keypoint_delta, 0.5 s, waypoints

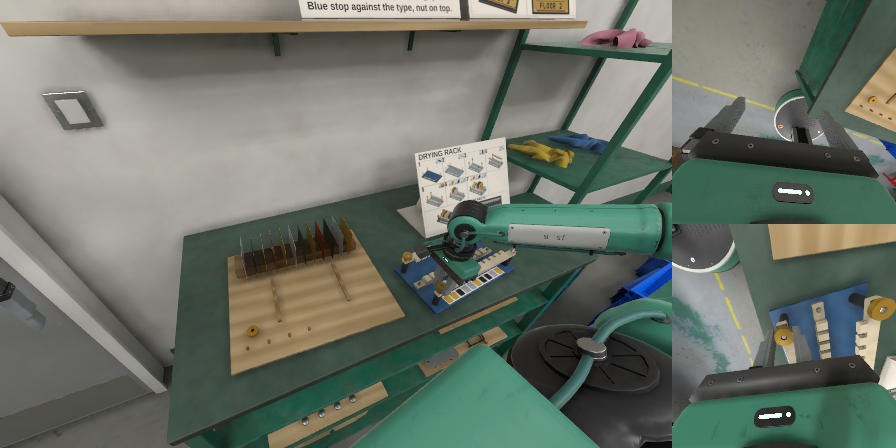R 273 536 422, 0 100 0, -38 0 93, 25. L -508 359 186, 0 100 0, 85 0 53, 110. Base. Head -32 38. Camera 623, 0 62 78, 100 0 0

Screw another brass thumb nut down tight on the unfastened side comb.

R500500500460500514540500482 L500500500500500499500500499 B500500500
